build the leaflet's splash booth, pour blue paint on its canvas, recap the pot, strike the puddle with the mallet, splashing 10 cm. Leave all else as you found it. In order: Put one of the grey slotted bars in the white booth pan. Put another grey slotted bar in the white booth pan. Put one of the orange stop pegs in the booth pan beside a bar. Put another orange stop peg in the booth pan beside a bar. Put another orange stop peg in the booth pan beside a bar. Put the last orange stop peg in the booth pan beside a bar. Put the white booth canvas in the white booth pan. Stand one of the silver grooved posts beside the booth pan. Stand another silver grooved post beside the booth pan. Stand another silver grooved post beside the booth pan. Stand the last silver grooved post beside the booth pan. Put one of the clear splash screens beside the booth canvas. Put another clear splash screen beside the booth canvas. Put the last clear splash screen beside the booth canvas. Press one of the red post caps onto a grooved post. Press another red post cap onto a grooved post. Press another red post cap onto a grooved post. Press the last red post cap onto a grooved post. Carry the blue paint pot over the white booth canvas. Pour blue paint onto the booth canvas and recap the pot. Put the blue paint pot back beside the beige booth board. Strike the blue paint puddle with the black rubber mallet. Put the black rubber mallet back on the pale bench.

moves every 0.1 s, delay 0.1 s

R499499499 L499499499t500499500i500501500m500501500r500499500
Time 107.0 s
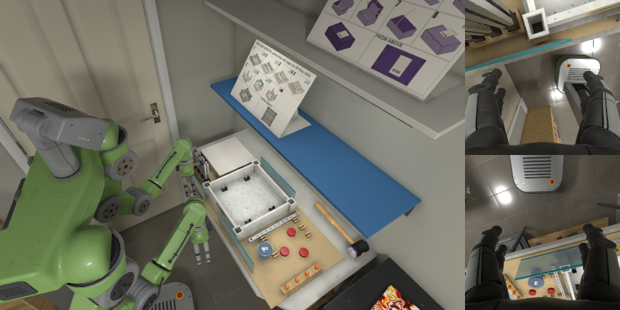C544 R464766389500600500476500597126t518426647i518574647m482574647r482426647e425720324 L441773479500600500524500403126t518574647i518426647m482426647r482574647e399728417

R500494500499496498500t500506500i500494500m500494500r500506500 L499495500502505500500t500494500i500506500m500506500r500494500
R501486502497490495500t500512500i500489500m500489500r500511500e501494505 L499489501505512501500t500488500i500512500m500512500r500488500
R501476505495483492500t500511500i500489500m500489500r500511500e502491509 L500482502508520502500t500489500i500512500m500512500r500488500
R502468508494477489500t500509499i500490499m500490499r500510499e502488511 L500477502510526503500t500491500i500511500m500511500r500489500
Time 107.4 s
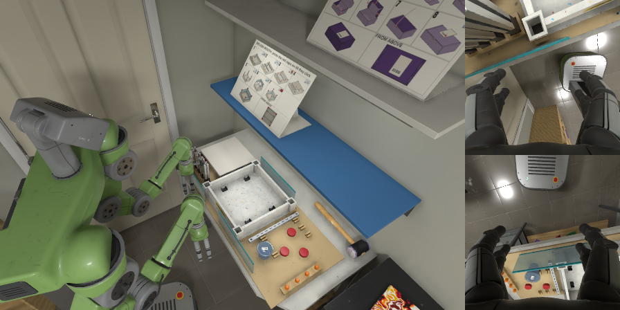C544 R465762389505600497466504594114t518435647i518565647m482565647r482435647e425719325 L441770480499600505512505401114t518565647i518435647m482435647r482565647e399728416

R504463510493473487500t500506500i500489500m500489500r500511500e502486513 L499473503512530503500t500494500i500511500m500511500r500489500
R506463512492472486500t500505500i500489500m500489500r500511500 L499472504512531503500t500495500i500511500m500511500r500489500
R510465516492471486500t500506500i500488500m500488500r500512500 L498473506512531504500t500495500i500511500m500511500r500489500
R514467520492471486500t500507500i500489500m500489500r500511500 L499474507512532504500t500493500i500511500m500511500r500489500
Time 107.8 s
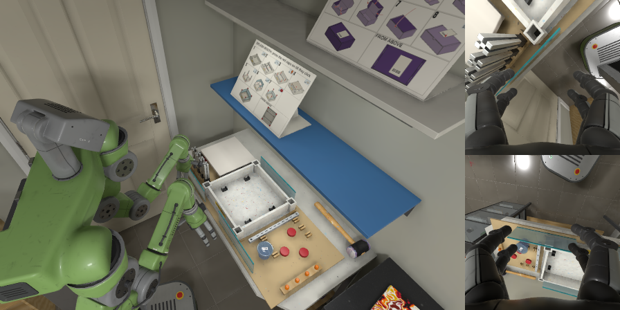C544 R468747394526596493435523573093t518443647i518552647m482552647r482448647e426714330 L441759482501597522468522408092t518556647i518448647m482448647r482552647e397731414

R518470523492471485500t500508500i500489500m500489500r500511500 L499476509512532504500t500492500i500511500m500511500r500489500
R521472525492471485500t500508500i500488500m500488500r500512500 L498479510512531503500t500491500i500512500m500512500r500488500
R523474526492471485500t500508500i500488500m500488500r500512500 L498483509513531503500t500491500i500512500m500512500r500488500
R523474526492471485500t500509500i500488500m500488500r500512500 L498487508513532503500t500491500i500512500m500512500r500488500
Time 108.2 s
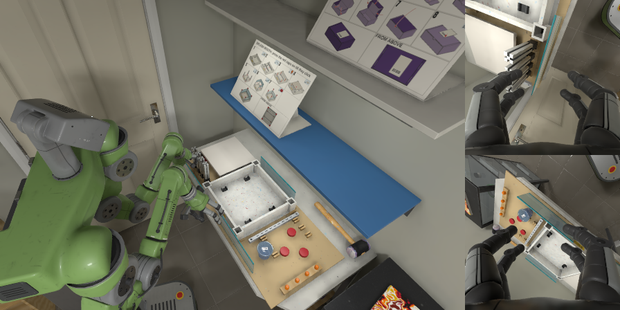C544 R477734405548588497419546536070t518453647i518539647m482539647r482461647e427711338 L440749487511592537430534437069t518547647i518461647m482461647r482539647e396734413

R523474526493471486500t500509500i500488500m500488500r500512500 L498489508512532504500t500492500i500512500m500512500r500488500
R522474525493471486500t500511500i500489500m500489500r500511500 L498491508512532504500t500490500i500507500m500507500r500493500
R520477522494474487500t500512500i500494500m500494500r500506500 L498491509513532503500t500488500i500506500m500506500r500494500
R516482517495479489500t500512500i500496500m500496500r500504500 L498491510513532503500t500488500i500504500m500504500r500496500
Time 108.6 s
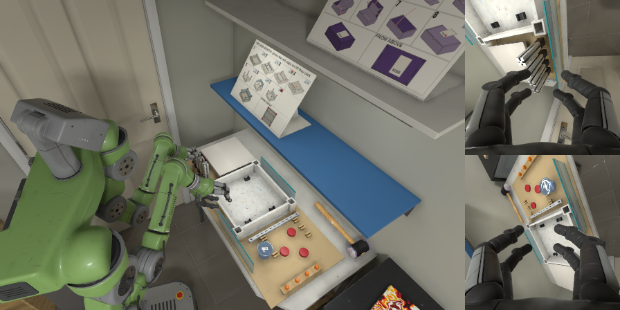C544 R487722417563577511423564495044t518465647i518525647m482525647r482475647e428710344 L440745491526585545408537483046t518535647i518473647m482473647r482527647e395739410

R511488511498486493500t500501499i500497499m500497499r500503499 L498492511513532504500t500496499i500508498m500508498r500492498
R504496504500494497500t500510497i500482494m500482494r500518494 L498493511513531504500t500484495i500525491m500525491r500475491
Rt500503500i500499500m500499500r500501500 L498492511513531503500t500497499i500502499m500502499r500498499
Ri500504501m500503501r500497501e502515507 L497492512512532503500t500487496i500513495m500513495r500487495e502500507
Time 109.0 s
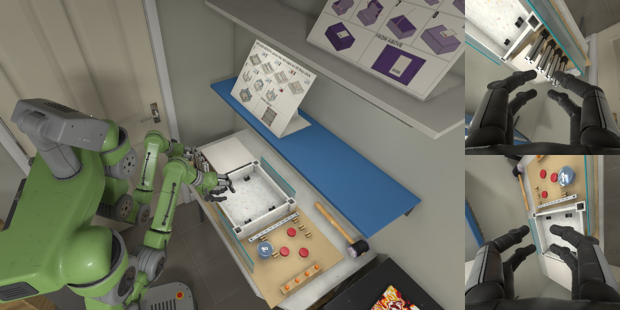C544 R491718421567572519431569480024t518475645i518515644m482515644r482485644e429710345 L440742497543579544411531533016t518521645i518489643m482489643r482511643e396742411

Rt500500502i500509503m500509503 L497493512512532503500t500504502i500487504m500487504r500513504
L498492513513532503500
Rt500501500 L498492513513532503500t500506503i500488504m500488504r500512504
Rr500499500 L498492513513531504500
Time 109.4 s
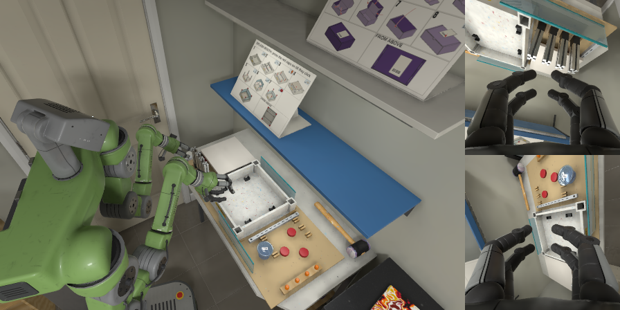C544 R491718421567572519431569481030t518477647i518523647m482522647r482478646e430714347 L440739502559573533436517575025t518522646i518480646m482480646r482520646e398740419

L498492511512528503500
R500499498 L499494509509524503500
L499495506506516502500
hold
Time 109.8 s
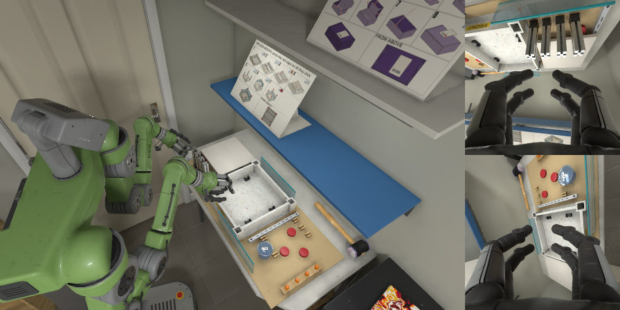C544 R491718421567572519431569481030t518477647i518523647m482523647r482477646e430714347 L440736507566572520470502595029t518523647i518477647m482477647r482523647e397737431

L499499499501501500500
hold
hold
hold
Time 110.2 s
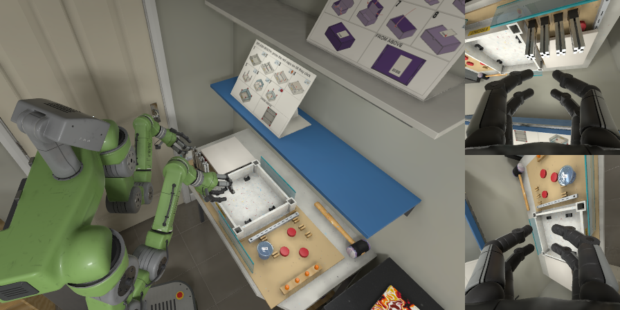C544 R491718421567572519431569481030t518477647i518523647m482523647r482477646e430714347 L440736507567572519473500596029t518523647i518477647m482477647r482523647e397737433

hold
R498499498 L499499498
hold
hold
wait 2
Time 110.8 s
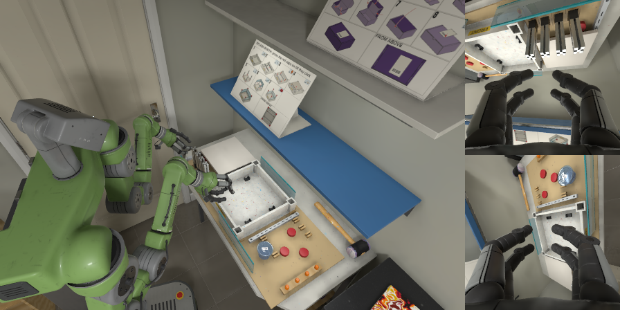C544 R491718421567572519431569481030t518477647i518523647m482523647r482477646e430714347 L440736507567572519473500596029t518523647i518477647m482477647r482523647e397737433

R500498499500500499500
R503496498501501497500
R506493497501503495500
R509489495502505492500
R512484495503506488500e498500499
